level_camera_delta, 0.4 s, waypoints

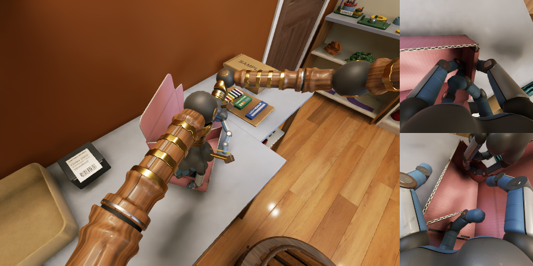R -9 564 429, -40 45 -80, -90 0 45, 195, tips 0 -106 176, 72 0 179, -11 135 163, 26 0 113. L -49 574 271, -17 96 -20, 53 -8 -84, 13, tips 0 19 183, 14 -1 179, 1 -13 178, 26 0 113. Base. Camera 623, -1 77 64, 100 1 0

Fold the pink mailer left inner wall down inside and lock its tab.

R500501496501498500500t500500500i500500500m502496503r501499500 L498514501500499500487t500487494i494502497m498505498r500500500 B500500500
